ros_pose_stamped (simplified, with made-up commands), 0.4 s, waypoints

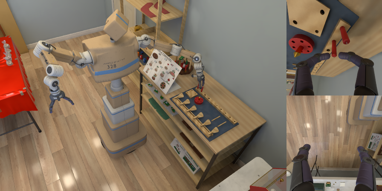R 288 -520 347, 0 0 -100, 0 100 0, 126, tips 0 -74 146, 0 74 147. L 425 692 84, 32 19 -93, -51 86 0, 19, tips 0 18 129, 0 -17 129. Base. Camera 1347 -523 1417, -59 36 -72, 51 86 2
right_pose: {position: {x: 0.2880, y: -0.5204, z: 0.3468}, orientation: {x: 0.000, y: -1.000, z: 0.000, w: 0.001}}
right_gripper: {position: 0.1261}
right_thumb: {thumb_x: 0.0000, thumb_y: -0.0744, thumb_z: 0.1461}
right_index: {index_x: 0.0000, index_y: 0.0737, index_z: 0.1467}
left_pose: {position: {x: 0.4254, y: 0.6921, z: 0.0842}, orientation: {x: -0.258, y: 0.948, z: 0.049, w: 0.182}}
left_gripper: {position: 0.0191}
left_thumb: {thumb_x: 0.0000, thumb_y: 0.0184, thumb_z: 0.1294}
left_index: {index_x: 0.0000, index_y: -0.0173, index_z: 0.1293}
base: {forward: 0.0000, left: 0.0000, turn_left: 0.000}

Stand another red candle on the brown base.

right_pose: {position: {x: 0.2883, y: -0.5202, z: 0.3467}, orientation: {x: 0.000, y: -1.000, z: 0.000, w: 0.000}}
right_index: {index_x: 0.0000, index_y: 0.0736, index_z: 0.1468}
left_pose: {position: {x: 0.4311, y: 0.6956, z: 0.0702}, orientation: {x: -0.262, y: 0.946, z: 0.052, w: 0.183}}
left_gripper: {position: 0.0223}
left_thumb: {thumb_x: 0.0000, thumb_y: 0.0199, thumb_z: 0.1290}
left_index: {index_x: 0.0000, index_y: -0.0190, index_z: 0.1293}
base: {forward: -0.0006, left: -0.0001, turn_left: 0.000}
